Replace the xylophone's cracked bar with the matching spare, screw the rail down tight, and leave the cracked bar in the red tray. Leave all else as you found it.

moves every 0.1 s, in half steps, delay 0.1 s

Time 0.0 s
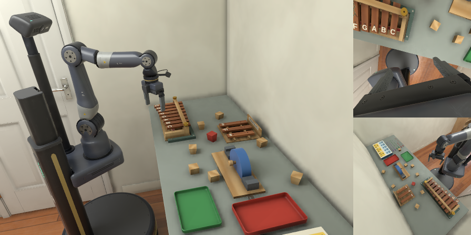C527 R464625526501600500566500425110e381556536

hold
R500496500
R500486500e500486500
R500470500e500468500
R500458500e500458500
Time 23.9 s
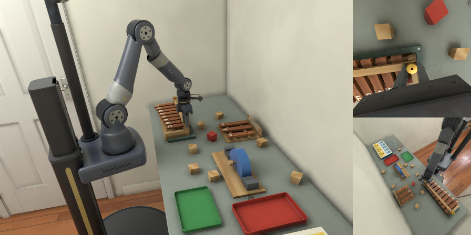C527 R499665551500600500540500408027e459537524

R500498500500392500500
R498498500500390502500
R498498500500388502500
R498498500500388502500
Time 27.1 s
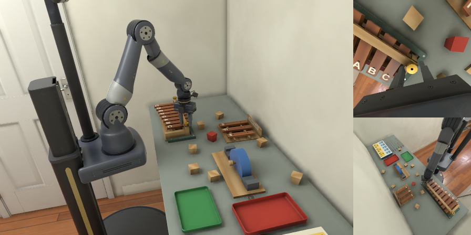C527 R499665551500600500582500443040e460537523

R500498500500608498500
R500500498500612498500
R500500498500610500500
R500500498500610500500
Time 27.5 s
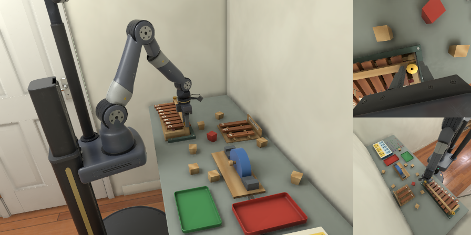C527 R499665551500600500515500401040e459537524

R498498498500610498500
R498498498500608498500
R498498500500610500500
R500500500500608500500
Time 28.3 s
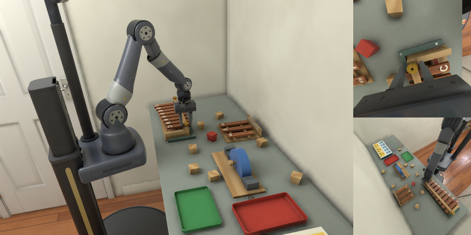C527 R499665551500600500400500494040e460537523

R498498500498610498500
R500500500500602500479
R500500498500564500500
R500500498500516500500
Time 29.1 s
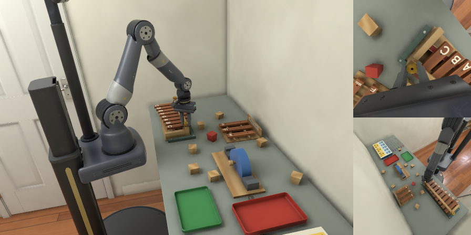C527 R499665551500600500405500530027e459537524

R498498498500388500500
R498498498500390502500
R498498498500392502500
R500498498500390502500
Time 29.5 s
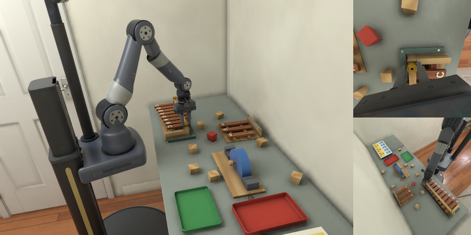C527 R499665551500600500414500449027e459537524

R500498498500392502500
R500498498500388502500
R500498498500388500500
R500498498500390500500
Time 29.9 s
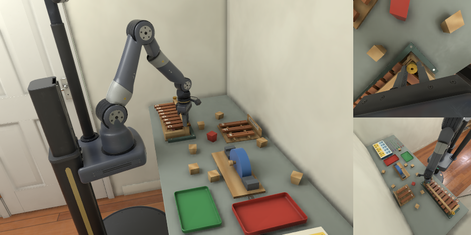C527 R499665551500600500479500402027e459537523

R500498498500392500500
R500498498500390500500
R500498500500388502500
R500498500500390502500
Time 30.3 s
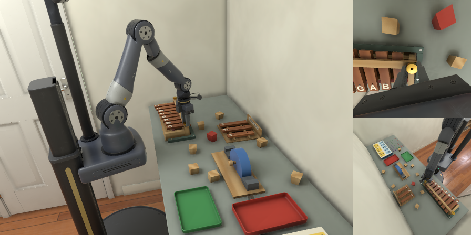C527 R499665551500600500557500418027e459537523

R500498500500390500500
R500498500502390500500
R500498500502392500500
R500498500502392500500
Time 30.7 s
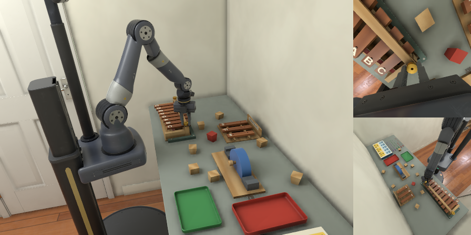C527 R499665551500600500599500487027e459537524

R500498500500390502500
R498498500500392502500
R498498500502390502500
R498498500502390502500
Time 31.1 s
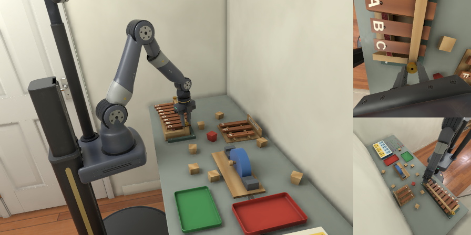C527 R499665551500600500577500563027e459537524

R498498500500388502500
R498498500500392500500
R498498500500390500500
R498498498500396502500
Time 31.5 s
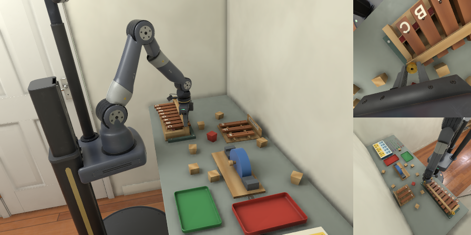C527 R499665551500600500506500600027e459537523

R498498498500434502500
hold
R498498498500496500500
hold
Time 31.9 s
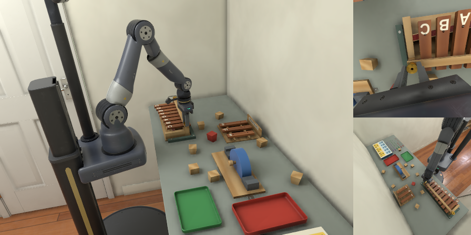C527 R499665551500600500467500594027e459537523

hold
R498498498500546500513
R498498498500592500500
R498498500500606500500
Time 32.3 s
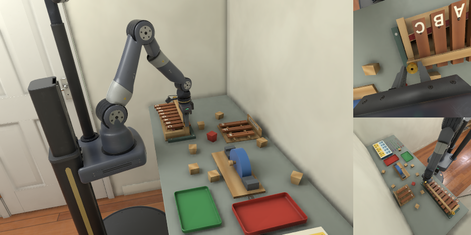C527 R499665551500600500489500599036e459537523

R500500500500610500500
R500500498500610498500
R500500498498608498500
R498498500500608500500
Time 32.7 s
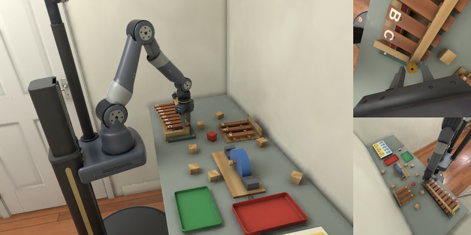C527 R499665551500600500566499575040e459537523

R498498500500610500500
R498498498500612500500
R500500498500610500500
R500500498500608500500
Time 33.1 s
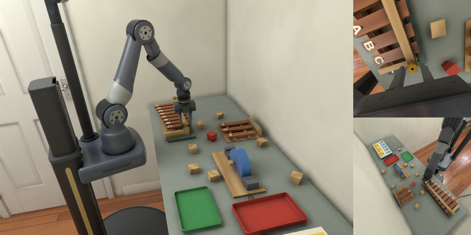C527 R499665551500600500600500503040e459537523

R500500498500608500500
R498498498500608500500
R498498500500608500500
R500498500498610500500
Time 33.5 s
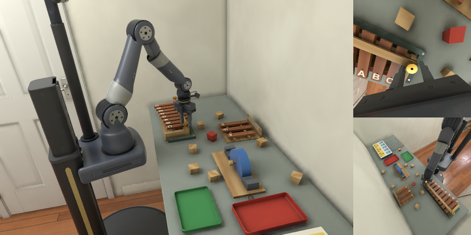C527 R499665551500600500571500429040e459537523

R500500498498612500500
R498500498500610498500
R498498498500608498500
R500498500500610500500
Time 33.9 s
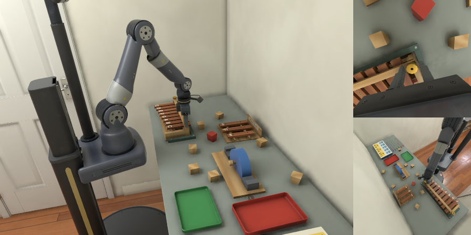C527 R499665551500600500495500400040e459537523

R500500500500608500500
R500500498500610498500
R498498498500610498500
R498498498500608500500
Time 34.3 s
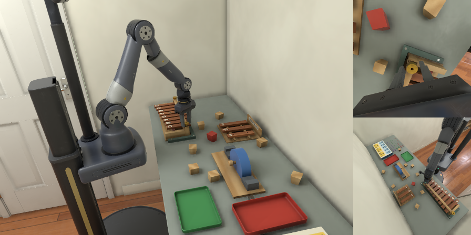C527 R499665551500600500423500436040e459537523

R498500498500602500479
R500500498500564500500
R500498500500514500500
R500498500500460500500
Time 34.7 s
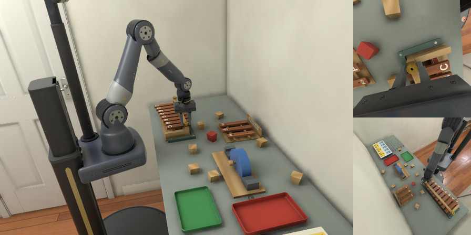C527 R499665551500600500401500488027e459537523

R498498500500420500500
R498498500500402500500
R498498500500398500500
R498498500502398500500
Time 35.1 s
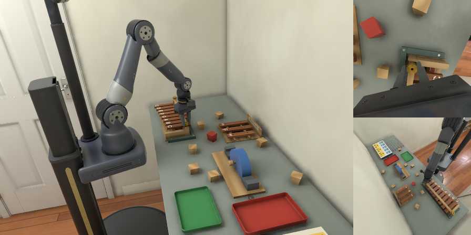C527 R499665551500600500423500436027e459537523

R498498500502396502500
R498498500500400502500
R498498498500400500500
R498498498500400500504
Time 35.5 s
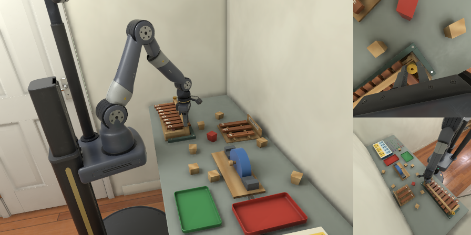C527 R499665551500600500489500401027e459537523

R498498498500398502500
R498498498500398502500
R498498498500398500500
R498498498500398500500
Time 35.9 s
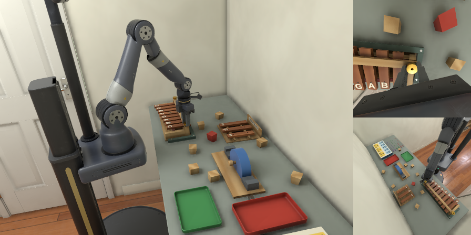C527 R499665551500600500561500421027e459537523

R498498498500398502500
R498498498500398502500
R498498498502400502500
R498498498502400502500
